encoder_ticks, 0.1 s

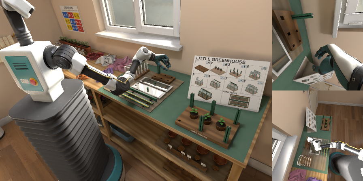R joints 19 39 83 -10 -69 0, 481 -628 937, -20 -69 -69, 96 -27 0, 30, tips 15 24 124, 24 69 125, 6 69 126, -10 40 66, -21 39 60. Torso joints 354. Base. Camera -641 -772 1555, 77 28 -58, 26 -96 -13
2265,2486,2987,1935,1268,2044,30,15,24,124,24,69,125,6,69,126,-10,40,66,-21,39,60,354,0,0,2048

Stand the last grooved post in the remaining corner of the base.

2264,2489,2987,1938,1268,2043,30,15,24,124,24,69,126,6,69,126,-10,40,65,-21,40,60,354,31,23,2076
